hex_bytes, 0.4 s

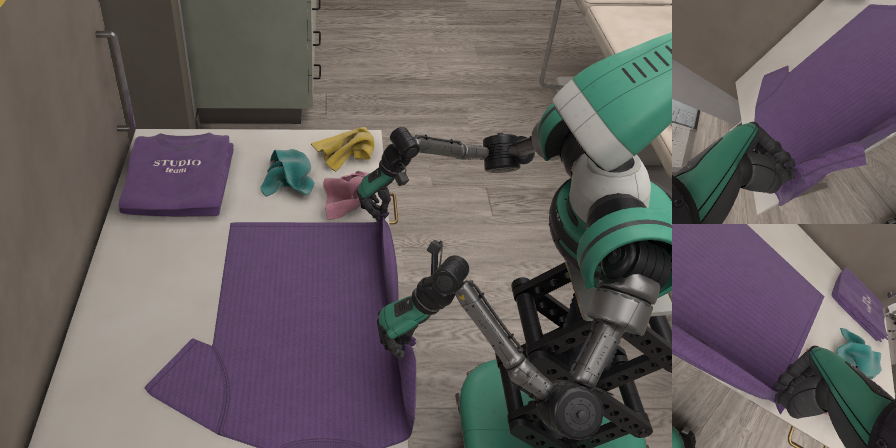R 122 1278 1462, 25 97 0, -97 25 0, 0, tips 13 39 124, 21 51 126, 1 51 125, -13 47 121, -28 49 109. L 138 1181 964, 13 99 0, 99 -13 1, 0, tips 15 -37 125, 22 -50 126, 4 -49 126, -12 -47 122, -28 -49 109. Base. Camera 2139, 1 67 74, 100 -1 0

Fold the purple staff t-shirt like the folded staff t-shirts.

7F6697868800800800FFF800800800800800800800800800800800800800800800800800800800800800FFA80080080080080080080080080080080080080080080096A800800
